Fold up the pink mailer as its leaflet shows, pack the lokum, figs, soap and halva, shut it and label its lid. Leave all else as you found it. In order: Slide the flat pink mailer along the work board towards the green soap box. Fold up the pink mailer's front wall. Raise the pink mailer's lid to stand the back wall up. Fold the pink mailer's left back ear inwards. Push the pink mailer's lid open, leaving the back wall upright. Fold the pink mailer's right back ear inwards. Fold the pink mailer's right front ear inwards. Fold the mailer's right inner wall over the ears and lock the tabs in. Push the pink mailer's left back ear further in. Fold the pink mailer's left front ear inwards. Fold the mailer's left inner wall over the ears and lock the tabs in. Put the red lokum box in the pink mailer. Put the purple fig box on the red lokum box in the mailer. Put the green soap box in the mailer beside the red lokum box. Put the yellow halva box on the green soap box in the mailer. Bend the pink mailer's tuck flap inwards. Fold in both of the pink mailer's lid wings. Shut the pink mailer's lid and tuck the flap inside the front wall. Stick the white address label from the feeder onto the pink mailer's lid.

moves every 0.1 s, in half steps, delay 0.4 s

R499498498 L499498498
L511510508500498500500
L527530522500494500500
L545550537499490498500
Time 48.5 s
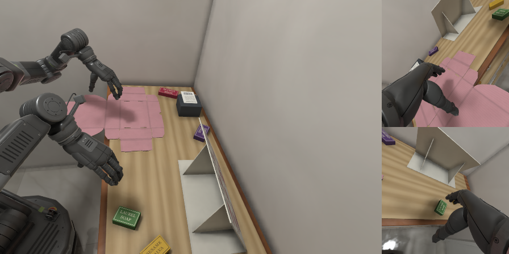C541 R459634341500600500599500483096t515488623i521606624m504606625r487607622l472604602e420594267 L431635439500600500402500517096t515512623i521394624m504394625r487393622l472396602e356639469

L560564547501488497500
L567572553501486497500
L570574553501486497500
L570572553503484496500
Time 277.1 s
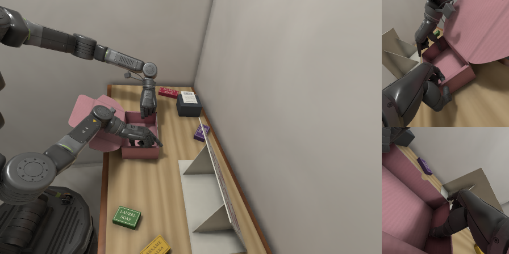C541 R486663393543589484589461521064t526496624i515605624m506544575r490540566l478539560e428617317 L473666446499600493487507599001t519465604i519444607m507454562r490458556l478459551e400605477

Rt477498498
Rt478498498
Rt479498498
Rt480498498
Rt480497498
Rt481497498
Rt482497499
hold
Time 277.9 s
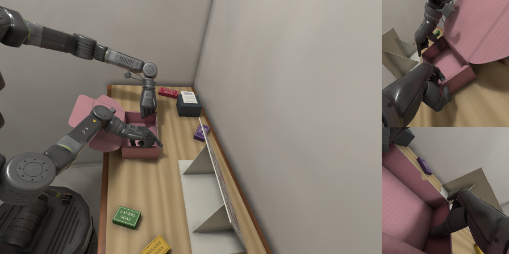C541 R486663392543589484589461521064t527496624i515605624m506544575r490540566l478539560e428617317 L473666446499600493487507599001t519465604i519444607m507454562r490458556l478459551e400605477

Rt482498499
hold
Rt480498499
hold
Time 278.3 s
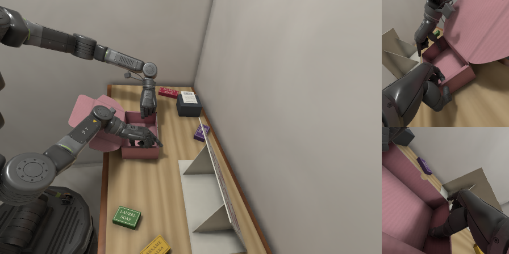C541 R487662392543589484589461522064t528495624i515605624m506544575r490540566l478539560e428617317 L473666446499600493487507599001t519465604i519444607m507454562r490458556l478459551e400605477

hold
Rt479498499
hold
Rt478498498
hold
Rt477498498
Rt478499499
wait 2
Rt477498498
hold
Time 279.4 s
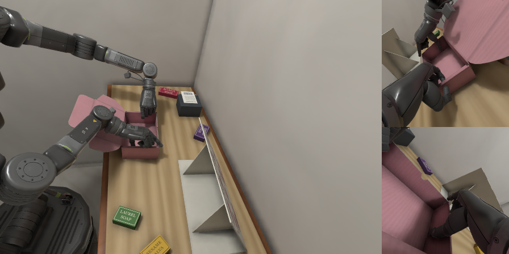C541 R486663392543589484589461522064t527495624i515605624m506544575r490540566l478539560e428617317 L473666446499600493487507599001t519465604i519444607m507454562r490458556l478459551e400605477

Rt477498498
hold
Rt476499498
hold
R509508484498500508500
R513508486500504521500 L494526510
R515510485501504522500t476498498 L493526508
R511512487501504518500t476498498 L494526506
R509518486499500512500t476499497
R507522487497498506500t476499497m501500500
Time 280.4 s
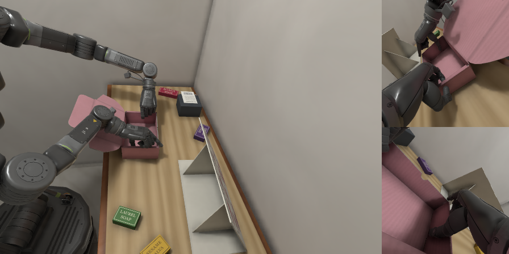C541 R487663392539591485591464520063t526496624i515605624m506544575r490540566l478539560e428617318 L473666446499600493487507599001t519465604i519444607m507454562r490458556l478459551e400605477

R505528488
R505534488t478499497m501500502
R503534485t480500498i501499501
Rm500501504
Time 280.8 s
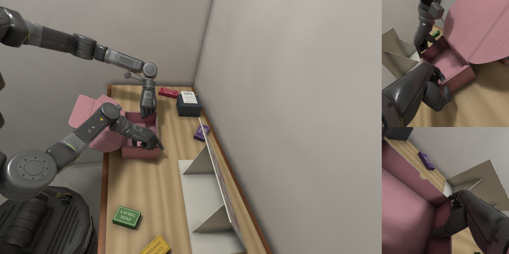C541 R487664393529595487595473516064t522495624i515606623m506543573r490540566l478539560e428616319 L473666446499600494487506599001t519465604i519444607m507454562r490458556l478459551e400605477

hold
Rt482499497
R503530485t482499497i500498501m499500506
Rt483499498
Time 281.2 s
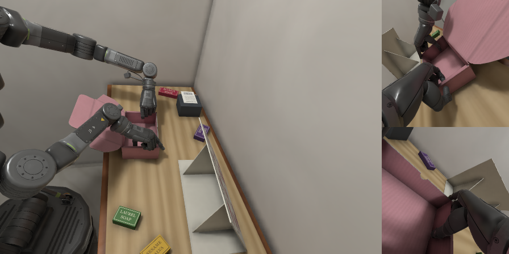C541 R488665393528595487595474515066t521495625i515606623m507544570r490540566l478539560e427617320 L473666446499600494487506599001t519465604i519444607m507454562r490458556l478459551e400605477

R503530485t485499498m499499507
Ri501497501
Rt486498498m500499508
Rt487498498i501497501
Rt488498498m501499509
Rt489498499i500498501m500499510
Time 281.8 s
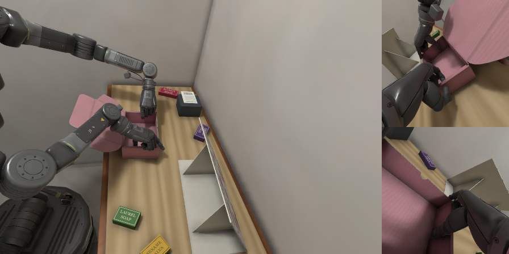C541 R488665393528595486595474516065t522495624i516605624m506544570r490540566l478539560e427617320 L473666446499600494487506599001t519465604i519444607m507454562r490458556l478459551e400605477

Rt489498499
Rt491498499m500500511
Rt492498499m500500512
Rt494498499m500500512
Rt492498499m499501513
Rt490499499
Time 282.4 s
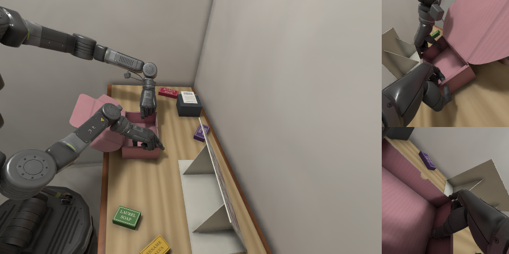C541 R488665393529595486595473516065t522494624i515606623m506543571r490540566l478539560e428617320 L473666446499600494487506599001t519465604i519444607m507454562r490458556l478459551e400605477

Ri500497501
hold
Rt489499499m500503513
Ri500497501
R503526489 L494522506t500494497i502512494
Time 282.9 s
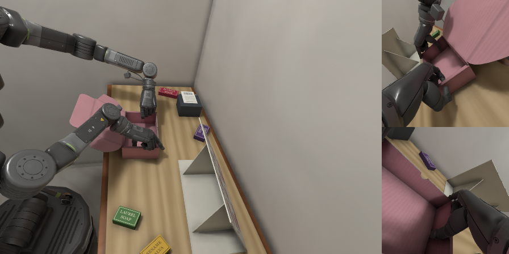C541 R488665393529595486595473517065t522494623i515605624m507541572r490540566l478539560e428616320 L473666446499600494487506599001t519465604i519444607m507454562r490458556l478459551e400606477

R504514498502496504500t488499499e503496494 L495516503501500502500t500499500i500502500e497496504
R506500506505494504500m499504513 L498510501t500501500i500499500
R508486514507494505500 L499502498500500500500t500502501
R509464516508494502500i500499500e520468499 L500498496499500498500t500504502i500498500
R509434516507494501500i500502499m500504503e528452496 Lt500504501i500497500
R506412506505488504500t500499501i500503499m500500493e535440481 Lt499508501i499489500m500502503r500502502l500501502
R501404486504476512500t504496501m500499491e541432449 Lt498512501i498485500m500501505r500501504l501502505
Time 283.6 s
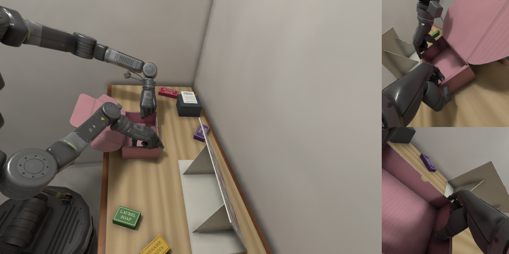C541 R488663395528596489595474518066t514492623i515603625m506544583r490540566l478539560e428615319 L473666446499600494487506599002t519466605i519443608m507454562r490458556l478459551e400604478

R500414462503462519500t504496501e537436417 Lt497515504i497483500m499501511l500501504
R496434446504452525500t503497500m500498495e524452401 Lt498510501m499501509r500501506
R493454445504452525500e510466408 L497490499m499500508l500500502
R494468455504460520500t501499500e503474430 L497470499t499501498m500500510r500501505
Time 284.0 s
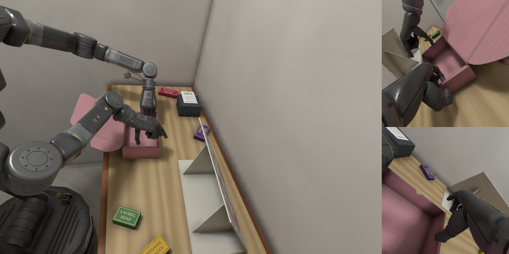C541 R490648397525597496594477526070t512491623i515606624m506546580r490540566l478539560e436603314 L473666446500600493487507599014t518474606i518434608m507456564r490459558l478460553e399604478

R494478472502472512500 L497440499500494500500t500500499m500499509r500500502
R495490487501486506500 L495414503500484500500m500499503r500500502l500500502
L489406508499468498500m500499498
L487418514499448498500m500500496
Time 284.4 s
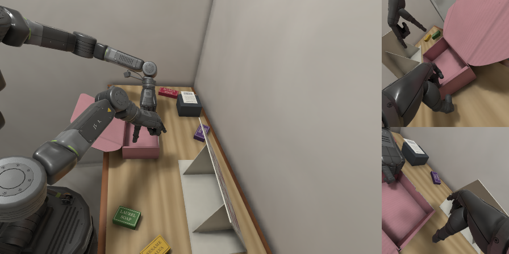C541 R488637386509600504583491556072t515488623i515606624m506544575r490540566l478539560e439595296 L474662446500600493487507599029t516484607i516422608m506457576r490460565l478460557e399603479

L484432517497432499500l501500501
R498500496 L484440517496428497500
L485444515496434497500
L487456509497448499500l500501501
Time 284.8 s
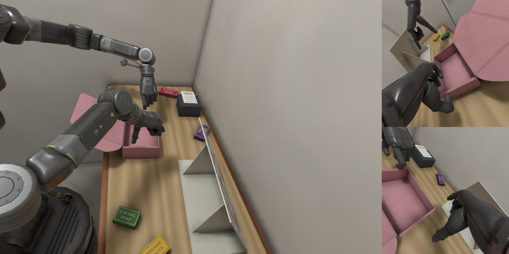C541 R488636386507600505580492559072t515488623i515606624m506544575r490540566l478539560e439594294 L472644448503600494460507591030t516484607i516422608m506456575r490460566l478460558e390596487

L491470505499466498500
L496486502499482498500
hold
hold
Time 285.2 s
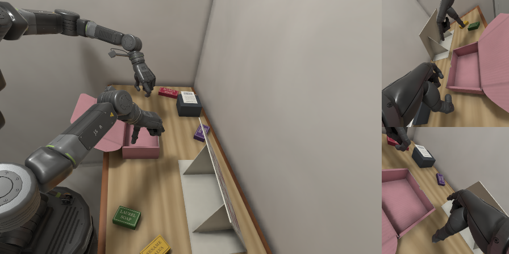C541 R488636385507600505581492559072t515488623i515606624m506544575r490540566l478539560e439594293 L470635451506600494428509568029t516484607i516422608m506456574r490460566l479461559e377587494

hold
hold
hold
hold
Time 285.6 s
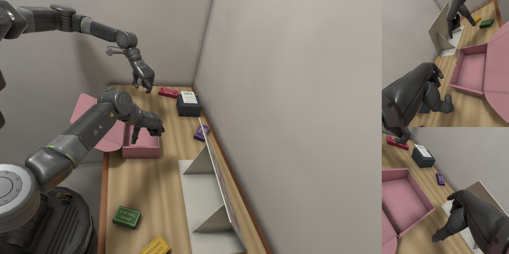C541 R488636385507600505581492559072t515488623i515606624m506544575r490540566l478539560e439594293 L469634452508600494422510562029t516484607i516422608m506456574r490460566l479461560e375585495

R495496496
hold
hold
R499498498
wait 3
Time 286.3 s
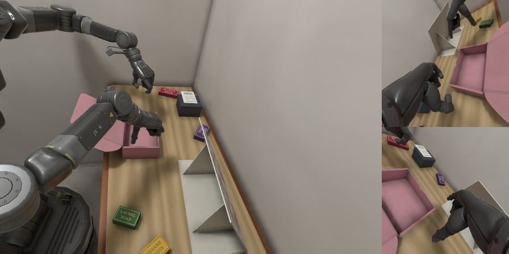C541 R487636385507600505581492559072t515488623i515606624m506544575r490540566l478539560e439594293 L469634452508600494423510562029t516484607i516422608m506456574r490460566l479461560e375585495

Le501516497
Le497532495
Le498538492
Le500536491
Le501542488
Le501546486
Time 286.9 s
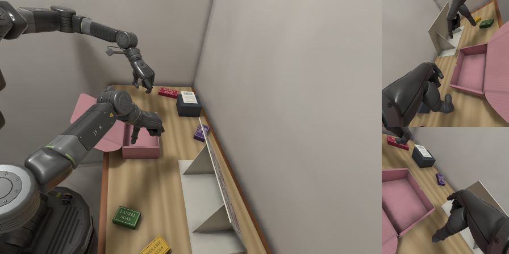C541 R487636385507600505581492559072t515488623i515606624m506544575r490540566l478539560e439594293 L469634452508600494423510562029t516484607i516422608m506456574r490460566l479461560e375588494

Le504550482
Le507554478
Le508560473
Le512562468
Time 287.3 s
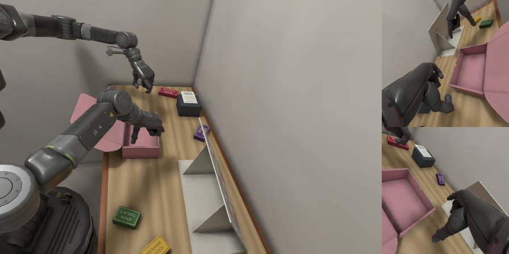C541 R487636385507600505581492559072t515488623i515606624m506544575r490540566l478539560e439594293 L469634452508600494423510562029t516484607i516422608m506456574r490460566l479461560e375597492

Le511548474
hold
L497496499
hold
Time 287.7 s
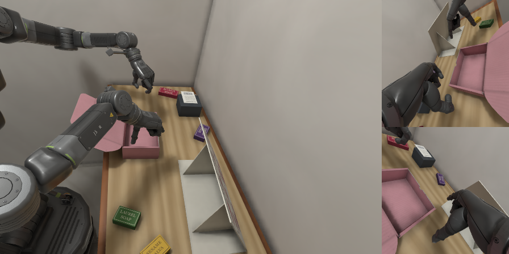C541 R487636385507600505581492559072t515488623i515606624m506544575r490540566l478539560e439594293 L469634452508600494423510562029t516484607i516422608m506456574r490460566l479461560e376609487

hold
hold
B500500499
B500502490
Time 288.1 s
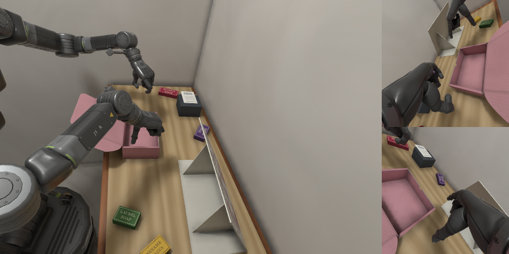C541 R487636385507600505581492559072t515488623i515606624m506544575r490540566l478539560e439594293 L469634452508600494423510563029t516484607i516422608m506456574r490460566l479461560e377611485

B501504475
B502506459
B503508446
B503510437
B503511432
B503510433
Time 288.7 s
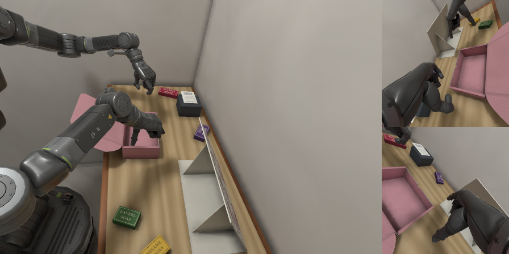C541 R489636377507600504584492553072t515488623i515606624m506544575r490540566l478539560e434594289 L476634445507600493427510568029t516484607i516422608m506456574r490460566l479461560e386611485

B503509437
B503508446
B502507458
B501504473
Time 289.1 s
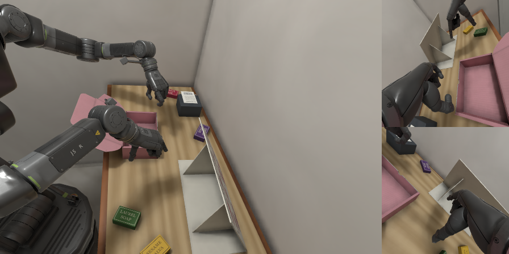C541 R492636358508600503592492538072t515488623i515606624m506544575r490540566l478539560e420594279 L490634427506600492440510579029t516484607i516422608m506456574r490460566l479461560e411611481

hold
hold
hold
hold
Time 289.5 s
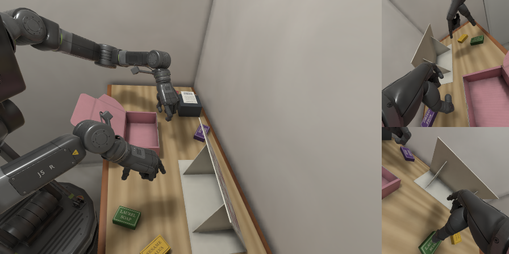C541 R491636341508600502597492523072t515488623i515606624m506544575r490540566l478539560e410594274 L500634409504600492452509587029t516484607i516422608m506456574r490460566l479461560e427611475

hold
hold
hold
hold
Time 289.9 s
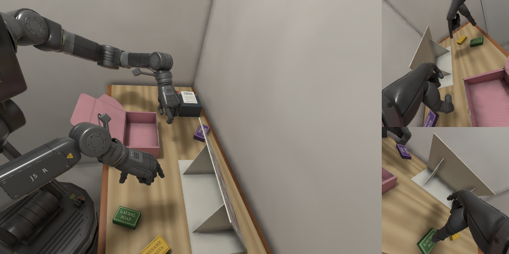C541 R490636340508600502597492523072t515488623i515606624m506544575r490540566l478539560e410594274 L500634408505600492453510588029t516484607i516422608m506456574r490460566l479461560e427611475

hold
Lt501502504i500496506m500500505
Lt502509513i502487515m499494525
Lt499519516i505478516m499469545
Lt498523512i505480510m500443544
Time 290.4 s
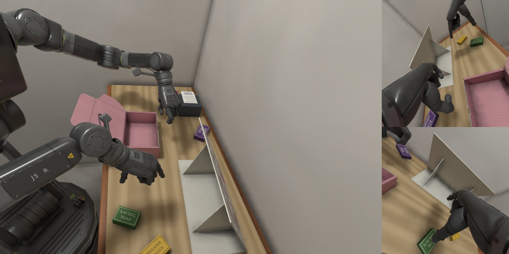C541 R490636340508600502597492523072t515488623i515606624m506544575r490540566l478539560e410594274 L500634408505600491453510588029t516484607i516422608m506456574r490460566l479461560e427611475

Lt498519504i506487502m501443525
Lt500509500i504495500m501468506
Lt500504499i503497499m501486499
hold
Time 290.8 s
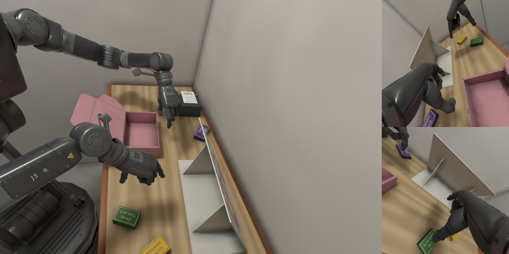C541 R490636340508600502597492523072t515488623i515606624m506544575r490540566l478539560e410594274 L500634408505600491453510588071t516502624i520400625m505430619r490460566l479461560e427611475

hold
L496502527500482500500t499497501i500503501m500505500
L497508558499462503500t499496501i500503500
L495514587499444503500
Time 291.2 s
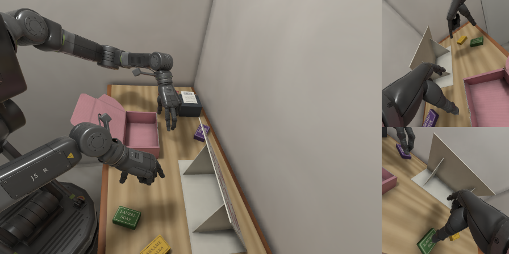C541 R490636340508600502597492523072t515488623i515606624m506544575r490540566l478539560e410594274 L500634408505600491453510588096t516512623i524396625m506395625r490460566l479461560e427611475

L494516599499436503500t500495500i500500499m500505500e431482549
L495518605499430503500t500494500m500505500e430496535
L497518604500430504500e438512520
L496518607502430504500t500497500i500494498
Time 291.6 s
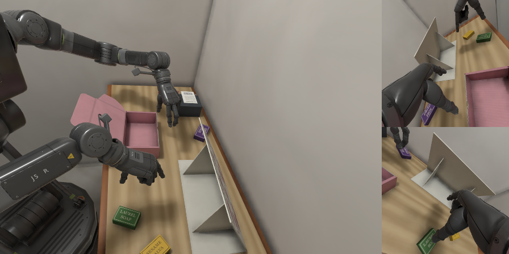C541 R490636340508600502597492523072t515488623i515606624m506544575r490540566l478539560e410594274 L500636422505600492429509570091t515508624i523404627m506399625r490460566l479461560e419608482

L496518607502430504500t500490501i500498499m500505500r500499498l500499499
L496518607500428504500t500501500i501496498m500499500r500499500l500499500
L497520608500428504500t500502500m500499500
L497520608500428504500i501495498r500500501
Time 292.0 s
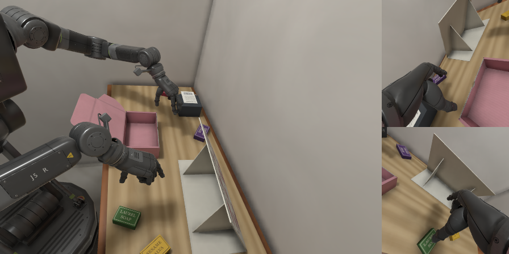C541 R490636340508600502597492523072t515488623i515606624m506544575r490540566l478539560e410594274 L499640441506600494406508533083t515502624i523404627m506404625r490460566l479461560e406610487

L498520606500430504500
L496520607500428504500i500496498
L496520607502428504500i500496498
L498520606501428506500t500494500i500494498m500503500r500500499
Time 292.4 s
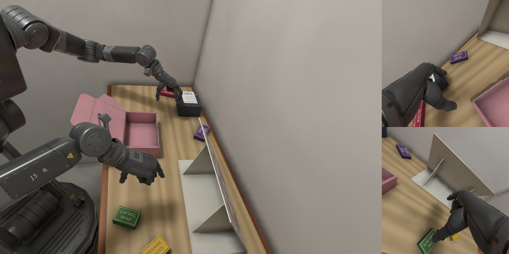C541 R490636340508600502597492523072t515488623i515606624m506544575r490540566l478539560e410594274 L499644464506600496402505483082t515502624i524405627m506404625r490459566l478460559e400615486

L498520606501428506500t500487501i500497499m500506500r500500497l501500498
L498518606500430504500t501481501i500501500m500509500e537494494
L497520604500430504500t500506499i500499498m500497500r500501501l500501500e544490492
L498522606500428504500t500511499i501497498r500500502e554486487
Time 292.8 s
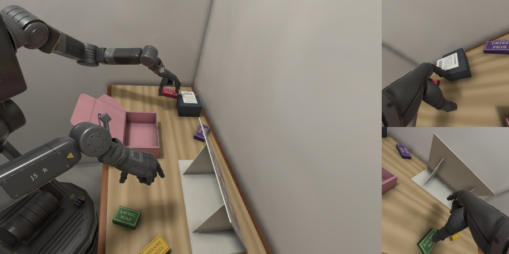C541 R490636340508600502597492523072t515488623i515606624m506544575r490540566l478539560e410594274 L499649489504600499427502432079t515500625i523405627m506405625r490459566l478460559e401618484

L498526601500432504500i501496498
L498536576502448504500i501498499r500500501
L498542547501466502500t500502500
L498528517
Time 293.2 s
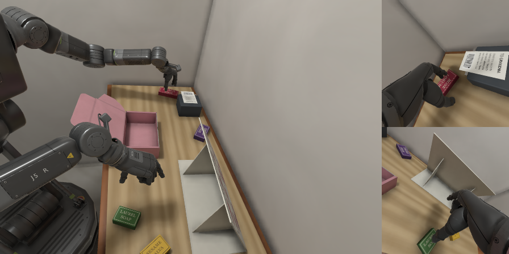C541 R490636340508600502597492523072t515488623i515606624m506544575r490540566l478539560e410594274 L499653512501600499468500405079t515500625i523405626m506405625r490460565l478461559e410616482

L496508502501496502500
hold
hold
L499498498
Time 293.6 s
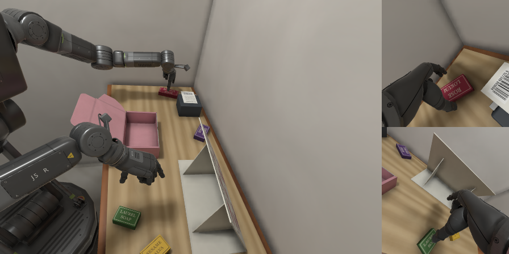C541 R491636340508600502597492523072t515488623i515606624m506544575r490540566l478539560e410594274 L499660521500600499489499401084t515503624i524404626m506404625r490460566l478461559e418615478

L499506498t500495500i500504500m500506500
L497520499t500489500i500510500m500511500
L496534497501500497500t500489500i500511500m500511500
L496542497t500497500i499500500m500501500
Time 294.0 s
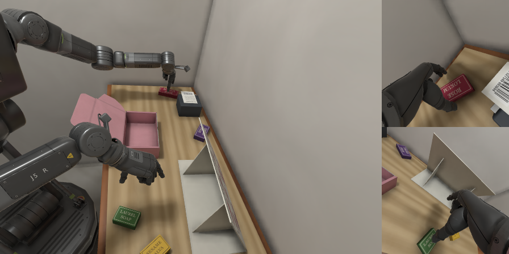C541 R490636340508600502597492523072t515488623i515606624m506544575r490540566l478539560e409594274 L499660521500600500489500401084t515503624i524404626m506404625r490460566l478461559e418615478

L496544497t500490500i499503500m500505500r500500498l501499499
L497536499t500501500i500499500m500501500r499500500l501500500
L497524499t500493500i500505500m500505500r500500499
Lt501486499i500509500m500508499r500500497l500500498
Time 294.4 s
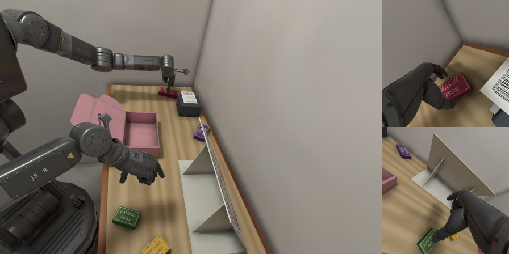C541 R490636340508600502597492523072t515488623i515606624m506544575r490540566l478539560e410594274 L499668520500600500489500401066t515493625i524412626m506413625r490460566l478461559e418618477

Lt501482498i499510499m500510498r500500497l501500497
Lt500503499i500499499m500498500r500500501l500500501
Lt500505499r500500502l500500502
Lt500498500i500501500m500501500r500500503
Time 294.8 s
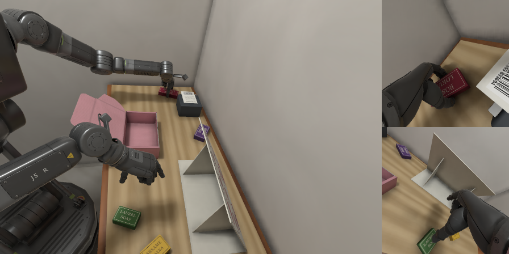C541 R490636340508600502597492523072t515488623i515606624m506544575r490540566l478539560e410594274 L499673520501600500489500401056t515488625i523416626m506417625r490460565l479461559e418619475

Lt500487499i500507500m500506499r500499499l500499499
Lt501478498i500511500m500511499r500500497l501500497
Lt501477496i499512499m500512498
Lr500500497l501500498
